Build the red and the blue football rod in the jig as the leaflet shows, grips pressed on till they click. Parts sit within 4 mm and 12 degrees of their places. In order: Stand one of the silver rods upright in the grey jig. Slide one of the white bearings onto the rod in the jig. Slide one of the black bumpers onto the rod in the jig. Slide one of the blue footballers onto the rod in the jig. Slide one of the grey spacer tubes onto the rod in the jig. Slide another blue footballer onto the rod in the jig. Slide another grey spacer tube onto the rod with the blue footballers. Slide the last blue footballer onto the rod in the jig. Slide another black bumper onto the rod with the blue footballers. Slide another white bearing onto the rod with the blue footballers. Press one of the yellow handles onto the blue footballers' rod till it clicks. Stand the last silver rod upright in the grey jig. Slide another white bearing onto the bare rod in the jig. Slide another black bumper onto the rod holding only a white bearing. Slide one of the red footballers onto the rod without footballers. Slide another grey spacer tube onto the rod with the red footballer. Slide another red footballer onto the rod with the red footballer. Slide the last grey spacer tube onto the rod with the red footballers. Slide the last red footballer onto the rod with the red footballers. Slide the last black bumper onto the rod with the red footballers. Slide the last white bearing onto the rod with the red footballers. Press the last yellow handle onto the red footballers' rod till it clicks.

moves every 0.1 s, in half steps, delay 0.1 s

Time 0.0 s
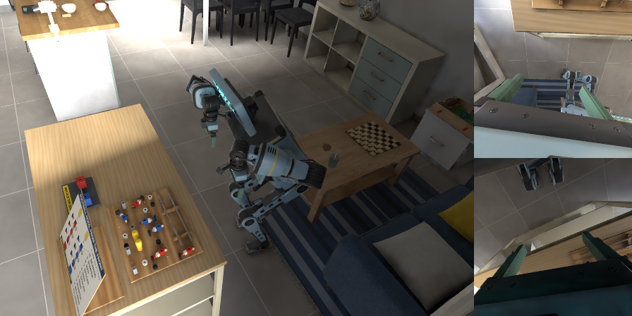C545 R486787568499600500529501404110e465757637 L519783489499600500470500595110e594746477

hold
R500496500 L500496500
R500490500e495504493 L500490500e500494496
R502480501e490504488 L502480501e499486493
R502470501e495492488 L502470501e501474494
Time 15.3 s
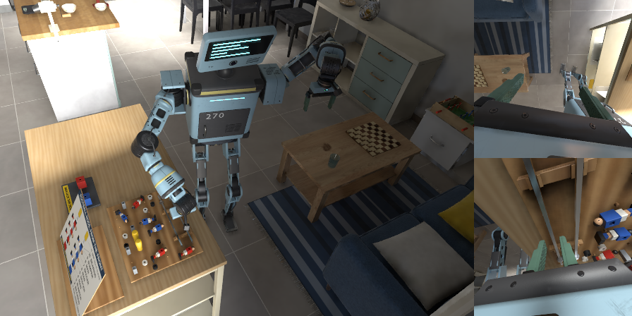C545 R455842489479590538412500452027e420754515 L607725560500600499403500475110e620686635

R500516500
hold
hold
R500500500500500500473
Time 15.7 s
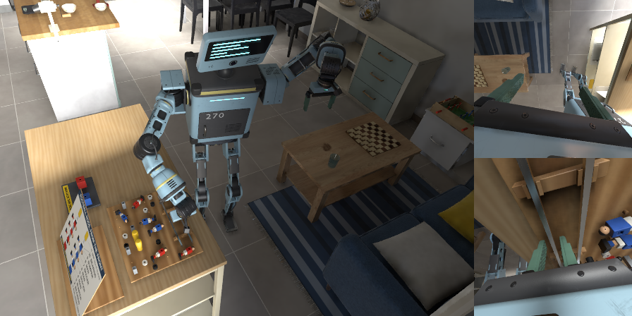C545 R455846488479590538412500452027e422757515 L607725560500600499403500475110e620686635

hold
hold
hold
hold
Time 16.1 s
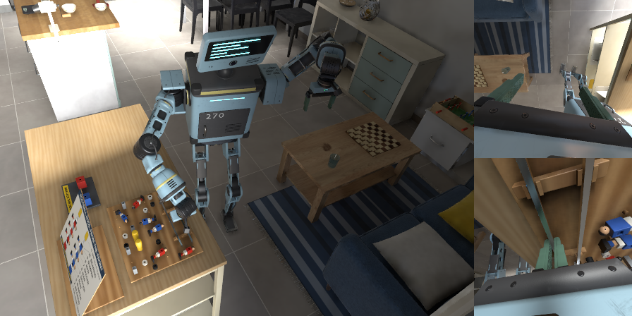C545 R455846488479590538412500452006e422757515 L607725560500600499403500475110e620686635

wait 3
R500480500498500499500
R496456500495500497500
R473432500488500494500
R448420505479500489500
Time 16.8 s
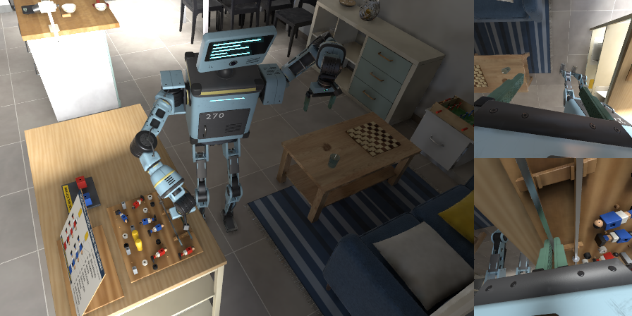C545 R454840488480592535413500451006e419753515 L607725560500600499403500475110e620686635

R425418507471500483500
R410426510463500479500e354446585
R402434511460500477500e355466608
R404438512458500476500e365490629
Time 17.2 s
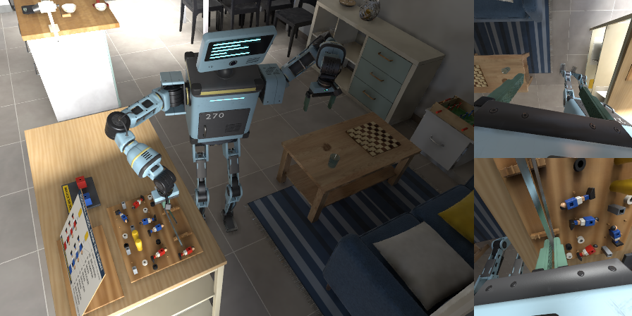C545 R437823490494599510413500451006e391740528 L607725560500600499403500475110e620686635

R407444511458500476500e384512641
R408448509456500476500
R408452509456502476500
R407452511456502476500
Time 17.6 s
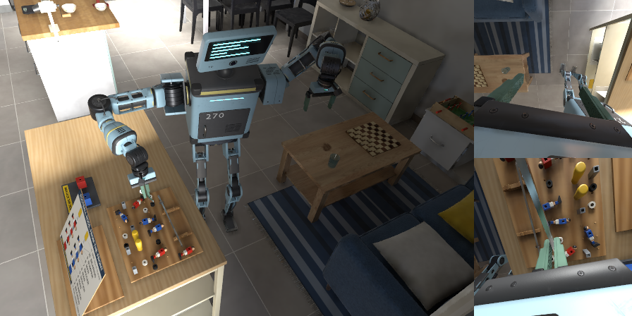C545 R419812492511598481413500451006e364742559 L607725560500600499403500475110e620686635

R404448512455500475500e468546661 Le500500500
R395446512452500476500e487540653
R389446515454500476500e504548641
R386446516455500475500e518558615
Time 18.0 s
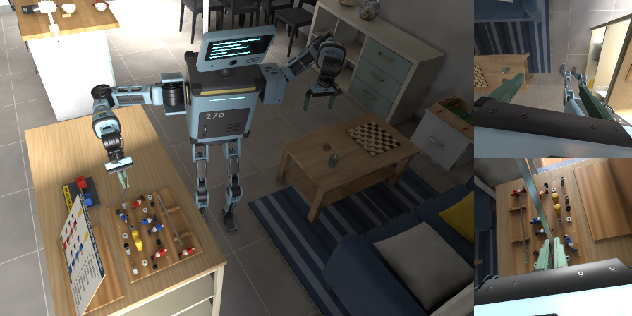C545 R395799495530578445413500451006e356753594 L607725560500600499403500475110e620685635

R385452518458500476500e526568590
R384452517463500481500e528570555
R386468521471500486500e523560525
R393482520480500490500e514538507
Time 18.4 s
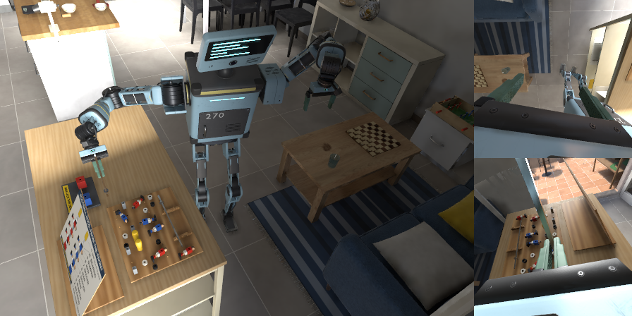C545 R370789499542552425413500451006e361767614 L607725560500600499403500475110e620686635

R410496517488500496500e505524489
R437504513494500499500
R462510508
hold
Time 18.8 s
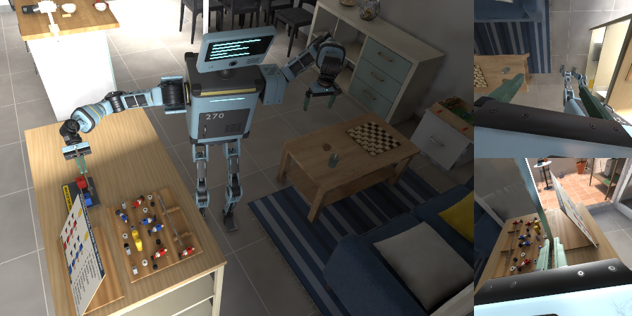C545 R352789502543544421413499451006e363773614 L607725560500600499403500475110e620686635

R498502499
hold
hold
hold
R494500512
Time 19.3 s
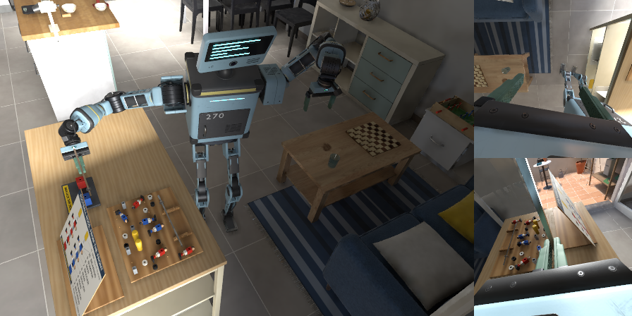C545 R351790502543544422413499451006e363773613 L607725560500600499403500475110e620686635

R486498527
R480498539
R476498542
R480500535
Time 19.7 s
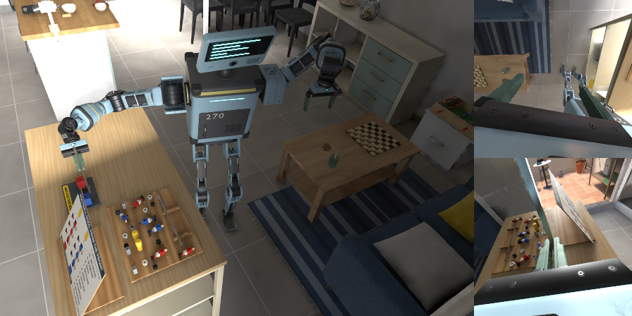C545 R349789508543545422413499451006e363773616 L607725560500600499403500475110e620686635

R487500525
R494500512
hold
hold
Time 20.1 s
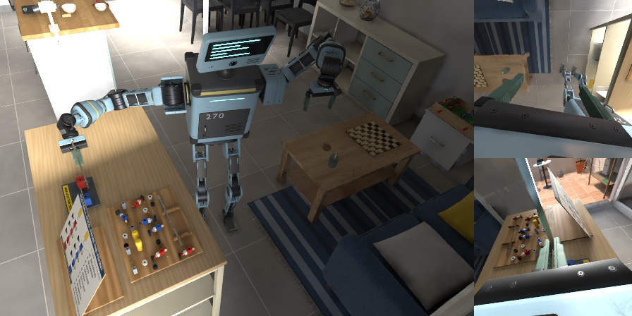C545 R345790513543544422413499451006e364773619 L607725560500600499403500475110e620686635

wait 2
R495500484
R489504465e490500466
R487510460e489498461
R488514462e492502462
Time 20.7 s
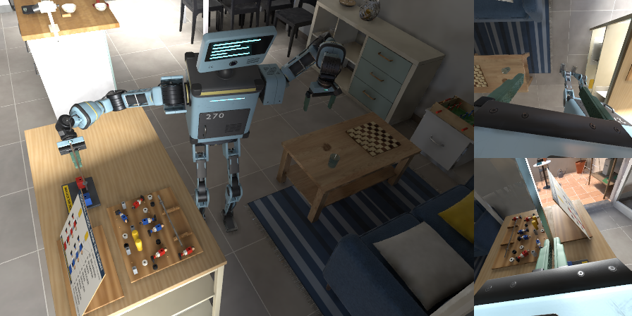C545 R344790510543544422413499451006e363773616 L607725560500600499403500475110e620686635

R491516478500502500500e496502478
R497520492e500502496
R500522500e503508499
R499516502
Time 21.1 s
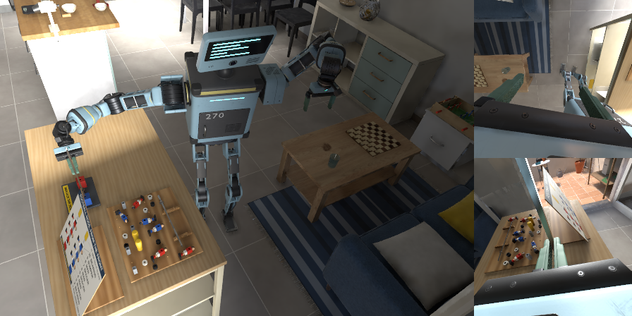C545 R343794504543545421412499452006e362774611 L607725560500600499403500475110e620686635

R499510502
hold
hold
hold
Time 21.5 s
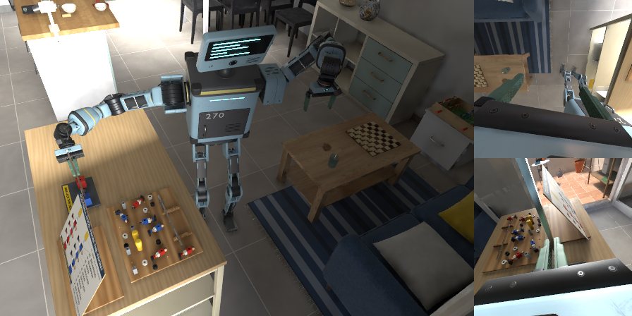C545 R343797505543544421412500452006e363775610 L607725560500600499403500475110e620685635

hold
R500512500
R500526500
R500536500
R500534500
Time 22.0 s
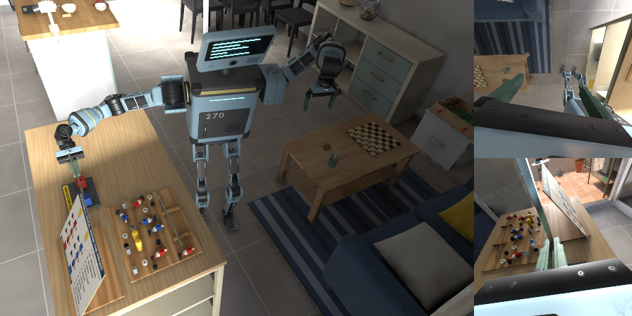C545 R343799504543545422412500452006e363776610 L607725560500600499403500475110e620685635

R500528500
R500522500
hold
R501506498502500501521
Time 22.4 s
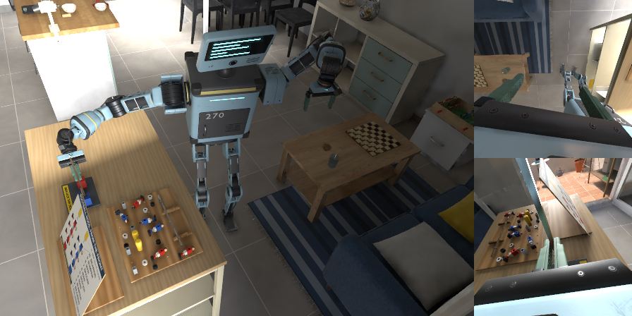C545 R343806505543544421412499452006e364778610 L607725560500600499403500475110e620685635

hold
R500500500500500500500
hold
R500500500
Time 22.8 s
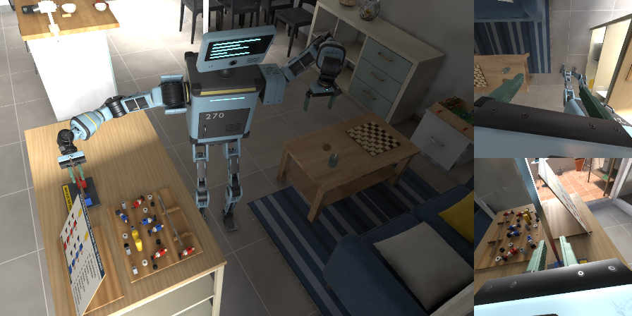C545 R343806504543545422413500452027e364778610 L607725560500600499403500475110e620686635

hold
hold
hold
R492488516
R485478535e501494521
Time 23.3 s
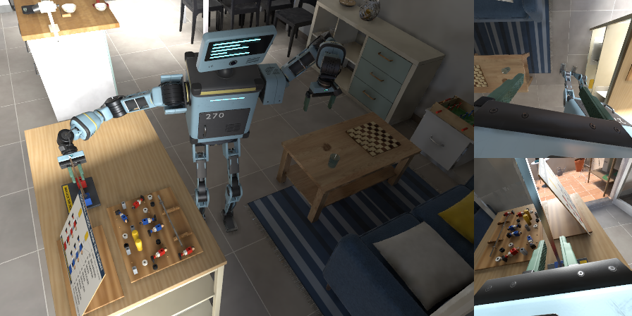C545 R343806505543545422413500452027e364778610 L607725560500600499403500475110e620685635

R490478551505496503500e502490530
R507484557514492507506e500480536
R543500560526486515500e501464555
R579516560537482523500e500448558
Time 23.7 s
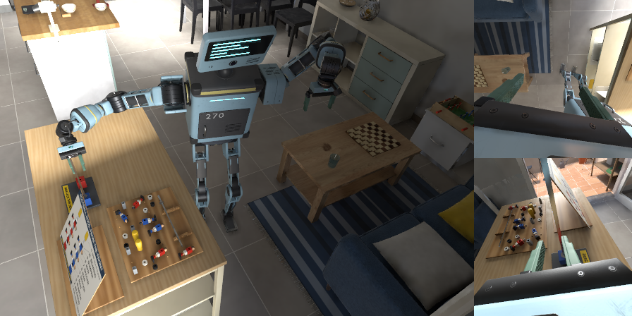C545 R342802516544552427414500448033e364775616 L607725560500600499403500475110e620686635

R605520553543474531500e494438542
R619522545542464532500e488436519
R622526533535454529500e484450492
R624522520522446523500e482468469
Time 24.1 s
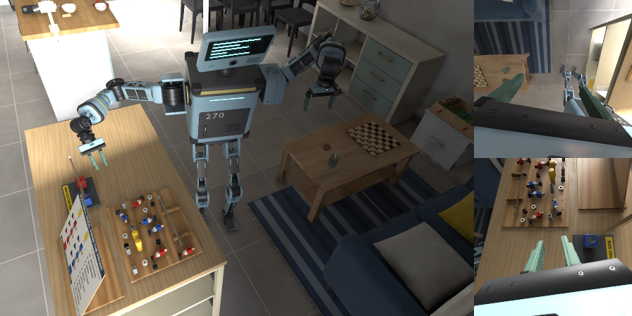C545 R366806528541580457429499430033e363762626 L607725560500600499403500475110e620685635

R622522512511438510500e481482457
R617524503501434498500e482494446
R608526494496434487500e483500428
R598532487496434478500e484506413
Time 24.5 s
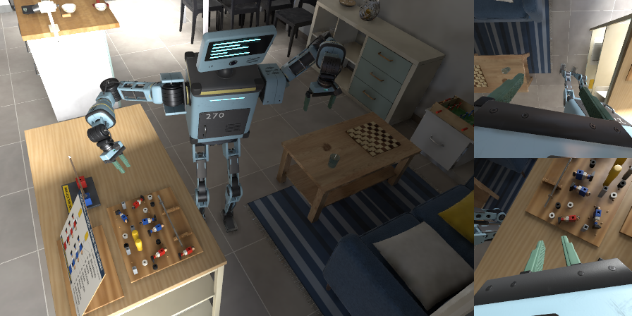C545 R392811530551584483468500405033e359758617 L607725560500600499403500475110e620685635

R590540476497436471500
R582550470499442470500e489466362
R567564465501456476500e501444343
R550572463503470486500e518452350
